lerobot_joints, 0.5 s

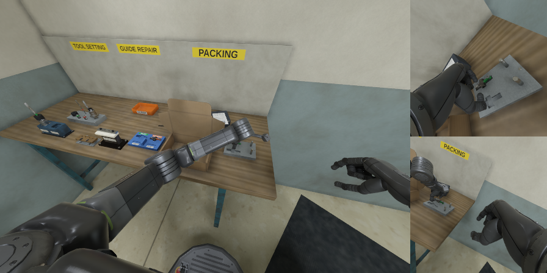R joints -21 60 35 138 66 -54 28, 382 -306 201, 36 34 -87, 91 8 41, 19, tips 15 23 125, 15 70 126, 6 44 74, -10 40 66, -21 39 60. L joints 60 2 -59 70 13 -84 50, 601 -7 45, 6 14 -99, -100 0 -6, 18, tips 16 -24 106, 17 -70 108, 6 -43 74, -10 -41 66, -22 -39 60. Torso joints 315. Base. Head 14 42. Camera 85 18 561, 70 18 -69, 24 -97 -1
{"right_j1.pos": -20.9, "right_j2.pos": 59.5, "right_j3.pos": 34.8, "right_j4.pos": 138.0, "right_j5.pos": 66.3, "right_j6.pos": -53.7, "right_j7.pos": 28.5, "right_grip.pos": 19, "right_thumb_x.pos": 15.0, "right_thumb_y.pos": 23.3, "right_thumb_z.pos": 124.5, "right_index_x.pos": 15.0, "right_index_y.pos": 70.4, "right_index_z.pos": 125.6, "right_middle_x.pos": 6.1, "right_middle_y.pos": 43.5, "right_middle_z.pos": 74.3, "right_ring_x.pos": -10.0, "right_ring_y.pos": 40.0, "right_ring_z.pos": 66.2, "right_little_x.pos": -21.5, "right_little_y.pos": 39.4, "right_little_z.pos": 59.8, "left_j1.pos": 59.7, "left_j2.pos": 2.0, "left_j3.pos": -59.3, "left_j4.pos": 70.4, "left_j5.pos": 12.9, "left_j6.pos": -83.6, "left_j7.pos": 50.0, "left_grip.pos": 18, "left_thumb_x.pos": 16.5, "left_thumb_y.pos": -24.1, "left_thumb_z.pos": 106.3, "left_index_x.pos": 16.9, "left_index_y.pos": -70.5, "left_index_z.pos": 107.7, "left_middle_x.pos": 6.4, "left_middle_y.pos": -43.3, "left_middle_z.pos": 73.8, "left_ring_x.pos": -10.0, "left_ring_y.pos": -40.6, "left_ring_z.pos": 65.9, "left_little_x.pos": -21.7, "left_little_y.pos": -39.2, "left_little_z.pos": 59.7, "t1.pos": 315.2, "forward.pos": 0.0, "left.pos": 0.0, "turn_left.pos": 0.0, "pan.pos": 13.9, "tilt.pos": 42.1}

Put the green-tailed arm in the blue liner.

{"right_j1.pos": -20.9, "right_j2.pos": 59.5, "right_j3.pos": 34.8, "right_j4.pos": 138.0, "right_j5.pos": 66.4, "right_j6.pos": -53.6, "right_j7.pos": 28.4, "right_grip.pos": 20, "right_thumb_x.pos": 15.1, "right_thumb_y.pos": 23.2, "right_thumb_z.pos": 124.5, "right_index_x.pos": 14.7, "right_index_y.pos": 70.7, "right_index_z.pos": 125.7, "right_middle_x.pos": 5.7, "right_middle_y.pos": 43.5, "right_middle_z.pos": 74.6, "right_ring_x.pos": -10.0, "right_ring_y.pos": 40.0, "right_ring_z.pos": 65.5, "right_little_x.pos": -21.1, "right_little_y.pos": 39.7, "right_little_z.pos": 59.9, "left_j1.pos": 61.4, "left_j2.pos": 0.0, "left_j3.pos": -58.4, "left_j4.pos": 61.8, "left_j5.pos": 13.8, "left_j6.pos": -78.5, "left_j7.pos": 47.6, "left_grip.pos": 19, "left_thumb_x.pos": 16.6, "left_thumb_y.pos": -24.6, "left_thumb_z.pos": 106.3, "left_index_x.pos": 16.6, "left_index_y.pos": -70.5, "left_index_z.pos": 108.2, "left_middle_x.pos": 6.4, "left_middle_y.pos": -43.6, "left_middle_z.pos": 73.6, "left_ring_x.pos": -10.0, "left_ring_y.pos": -40.7, "left_ring_z.pos": 65.7, "left_little_x.pos": -21.4, "left_little_y.pos": -39.3, "left_little_z.pos": 59.7, "t1.pos": 315.2, "forward.pos": 0.0, "left.pos": 0.0, "turn_left.pos": 0.0, "pan.pos": 13.9, "tilt.pos": 42.1}
